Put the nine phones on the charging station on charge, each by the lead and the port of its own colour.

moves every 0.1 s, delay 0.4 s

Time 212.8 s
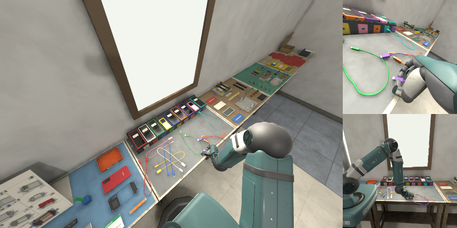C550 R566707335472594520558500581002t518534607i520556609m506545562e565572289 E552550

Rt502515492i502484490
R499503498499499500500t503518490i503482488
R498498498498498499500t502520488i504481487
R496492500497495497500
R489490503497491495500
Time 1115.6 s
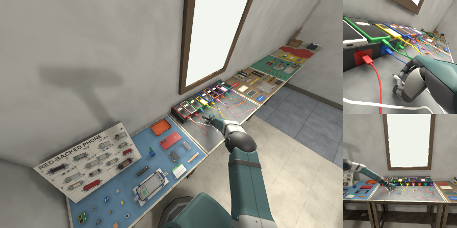C550 R581706405470592525562499578000t518536605i518557609m506544563e568603301 E552550

R499502500513510511500
R499504500512508509500
R498505499510505507500
R499505500506503504500
R499505500503501502500
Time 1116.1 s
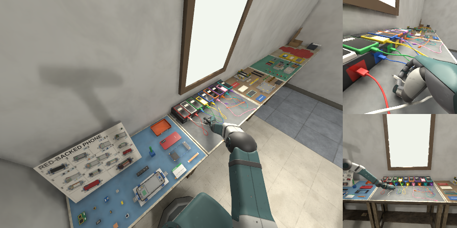C550 R580706406460575553579499561000t518536605i518557609m506544563e568604301 E552550

hold
hold
R500500500500500500500
hold
R500501501
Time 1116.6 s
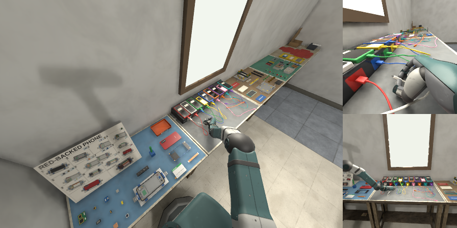C550 R580706406459566562582498557000t518536605i518557609m506544563e568606301 E552550

hold
hold
R500500500
hold
hold
